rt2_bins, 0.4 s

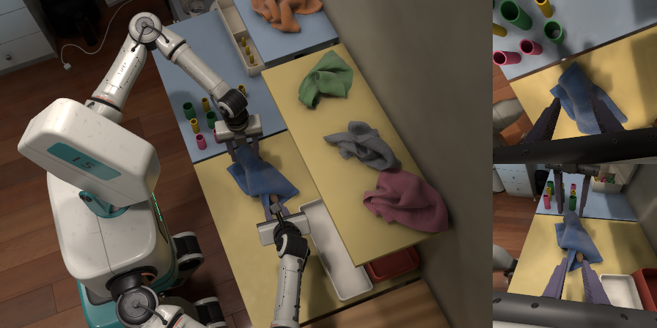R 435 -31 119, 7 71 -70, 99 -10 -1, 30. L 424 184 87, 1 -7 -100, 98 -21 3, 60. Base. Camera 267 -600 1515, 9 46 -88, 93 -35 -9

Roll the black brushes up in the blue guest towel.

0 129 128 129 128 128 128 196 116 127 128 135 125 71 187 128 128 128
